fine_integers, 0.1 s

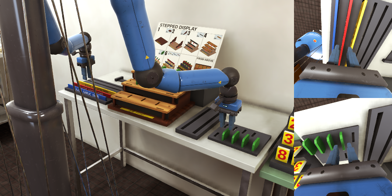R 404 -502 74, 17 -3 -98, 17 99 0, 28. L 542 351 102, 0 0 -100, 98 -18 0, 27. Base. Camera -677 -716 636, 81 44 -39, 48 -88 0
40418,-50230,7367,2498,29567,-221,2776,54236,35093,10222,24101,20112,61,2651,0,0,0

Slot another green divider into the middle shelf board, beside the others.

40437,-50229,7137,2508,29569,-254,2776,54247,35111,10210,24101,20111,61,2651,3,-6,-1
